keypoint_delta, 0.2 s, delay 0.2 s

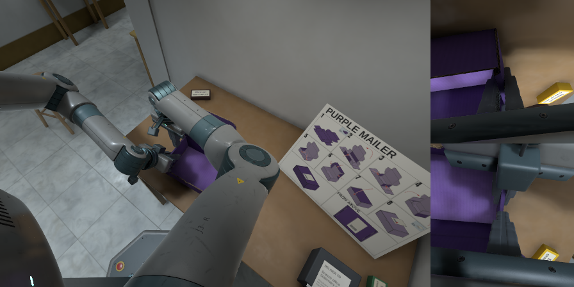R -169 674 430, -6 100 3, -84 -6 54, 0. L -182 731 406, 29 82 50, -85 -1 52, 8. Base. Camera 1568, -2 84 53, 100 3 0

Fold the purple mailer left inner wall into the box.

R502527499 L500511499502498500494499505 B500500500
